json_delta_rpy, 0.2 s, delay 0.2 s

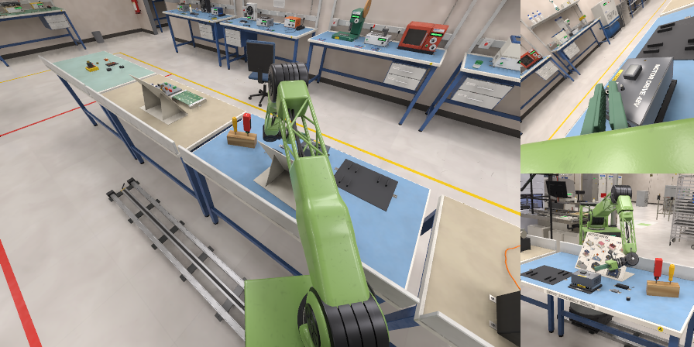R 966 -177 127, 4 -98 -20, -98 0 -21, 8. Base. Camera 19 189 852, 67 -5 -74, -8 -100 0

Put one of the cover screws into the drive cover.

{"arm": {"position": {"x": 0.3, "y": 0.8, "z": -6.2}, "rotation": {"roll": -0.4, "pitch": 0.9, "yaw": 0.4}, "grip": 0.00}}
